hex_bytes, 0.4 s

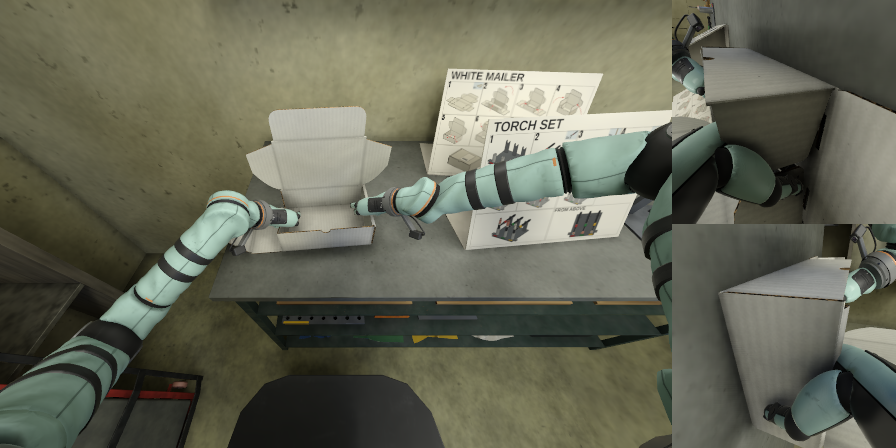R 79 454 423, -2 72 70, -100 3 -5, 3, tips 13 31 103, 19 46 103, 4 47 103. L -130 470 394, -12 75 65, -99 -9 -9, 0, tips 12 -34 104, 18 -44 104, 2 -42 104. Base. Head 0 43. Camera 487, 0 78 63, 100 0 0

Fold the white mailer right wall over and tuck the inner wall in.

8437FA83E800800800FFF8008008007FA7E57E38008008008028047FB800800800FFF800800800800800800800800800800800800800800
